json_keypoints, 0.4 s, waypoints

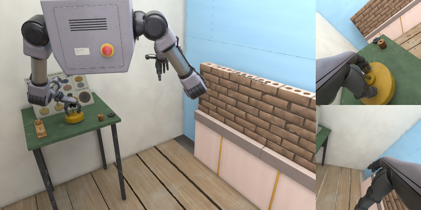R 446 -250 1159, 4 -1 -100, 100 -2 4, 96, tips 15 -12 123, 26 105 124, 5 106 125, -16 106 122, -40 102 103. L 477 341 913, 0 0 -100, -57 82 0, 51, tips 15 -14 124, 24 -83 125, 5 -78 125, -11 -41 65, -27 -38 58. Base. Camera -888 -205 1607, 90 -2 -44, -4 -100 -4
{"right": {"points": [441.3, -248.5, 1279.2, 388.1, -249.0, 1156.9, 504.0, -251.0, 1161.6], "thumb": [15.0, -12.0, 123.1], "index": [25.9, 105.4, 124.4], "middle": [5.0, 106.3, 125.3], "ring": [-16.1, 106.2, 121.7], "little": [-39.7, 102.0, 103.2]}, "left": {"points": [477.3, 340.9, 1032.9, 456.9, 369.7, 912.9, 497.5, 311.6, 912.9], "thumb": [15.2, -14.4, 124.2], "index": [23.7, -82.6, 125.4], "middle": [5.0, -78.0, 125.2], "ring": [-11.4, -40.7, 64.7], "little": [-27.2, -38.0, 57.8]}, "base": [0.0, 0.0, 0.000]}

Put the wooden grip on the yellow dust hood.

{"left": {"points": [477.3, 331.3, 1095.6, 459.0, 366.9, 975.5, 495.7, 295.5, 975.6], "thumb": [15.2, -9.3, 124.2], "index": [23.7, -84.6, 125.4], "middle": [5.0, -84.3, 125.1], "ring": [-11.5, -40.5, 65.5], "little": [-27.4, -37.8, 59.0]}, "base": [0.2, 0.3, 0.000]}
